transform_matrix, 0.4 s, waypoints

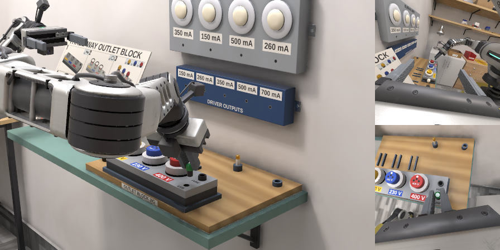R 404 -280 111, 52 23 -82, 41 -91 0, 14. L 385 207 293, 8 -99 -7, -100 -8 1, 110. Camera -225 -1053 506, 60 74 -30, 78 -63 0
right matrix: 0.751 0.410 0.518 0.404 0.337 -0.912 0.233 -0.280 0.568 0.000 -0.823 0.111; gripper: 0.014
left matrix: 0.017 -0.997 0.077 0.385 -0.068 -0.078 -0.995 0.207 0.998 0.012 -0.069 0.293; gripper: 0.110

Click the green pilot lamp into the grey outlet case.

right matrix: 0.753 0.412 0.514 0.398 0.338 -0.911 0.235 -0.279 0.565 -0.003 -0.825 0.102; gripper: 0.007
left matrix: 0.018 -0.996 0.086 0.386 -0.069 -0.087 -0.994 0.207 0.997 0.012 -0.070 0.293
